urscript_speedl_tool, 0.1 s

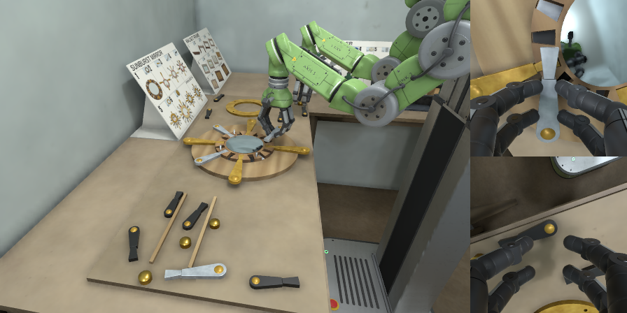R 276 417 1132, -1 100 -1, -47 -1 -88, 31, tips 18 -23 147, 18 24 147, -18 23 147, -18 -24 147. L 130 418 847, 0 100 -1, -84 1 55, 11, tips 19 13 145, 18 -14 145, -18 -17 145, -18 18 146. Base. Camera 1304, 0 52 85, 100 0 0

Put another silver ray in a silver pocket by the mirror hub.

speedl(in_tool([0.008, -0.054, 0.004, -0.04, 0.00, 1.99]), a=5) # right
rq_move(194) # right
set_thumb([0.000, 0.000, 0.000]) # right
set_index([0.000, 0.000, 0.000]) # right
set_middle([0.000, 0.000, 0.000]) # right
set_ring([0.000, 0.000, 0.000]) # right
speedl(in_tool([-0.128, 0.092, 0.013, 0.01, 0.00, 1.03]), a=5) # left
rq_move(255) # left
set_thumb([0.000, 0.000, 0.000]) # left
set_index([0.000, 0.000, 0.000]) # left
set_middle([0.000, 0.000, 0.000]) # left
set_ring([0.000, 0.000, 0.000]) # left
set_base([0.000, 0.000, 0.00])
